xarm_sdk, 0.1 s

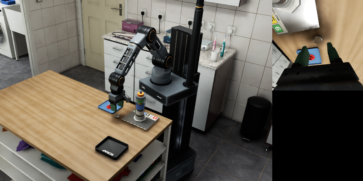R 525 116 79, -1 0 -100, 96 29 -1, 54. Base. Camera 1338 1299 1001, -55 -68 -49, -79 62 3
arm.set_servo_cartesian([524.7, 115.6, 78.8, -179.5, 0.0, 106.8])
arm.set_gripper_position(493)
base.move(0.0, 0.0, 0.0)

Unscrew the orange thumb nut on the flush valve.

arm.set_servo_cartesian([518.8, 124.4, 130.1, -179.5, 0.0, 105.5])
